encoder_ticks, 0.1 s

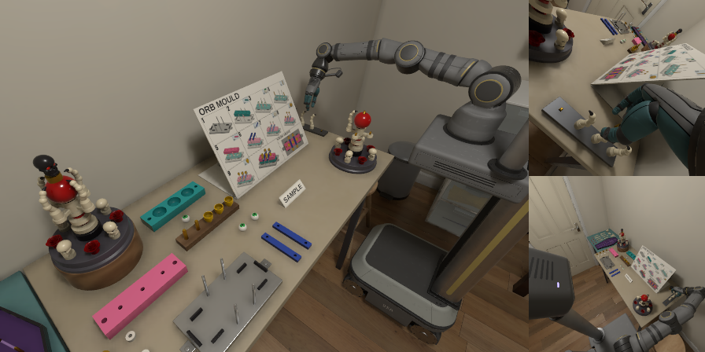R joints 9 78 36 29 2 78 -93, 611 105 907, 0 0 -100, -6 100 0, 16, tips 13 19 104, 13 60 105, 5 36 62. Torso joints 578. Base. Camera 83 1041 1400, 49 -59 -64, -77 -64 0
2152,2930,2452,2379,2076,2939,986,16,13,19,104,13,60,105,5,36,62,578,0,0,2048

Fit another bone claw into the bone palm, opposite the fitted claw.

2199,2879,2457,2523,2081,2863,972,18,13,19,104,13,61,105,5,37,62,578,0,0,2048
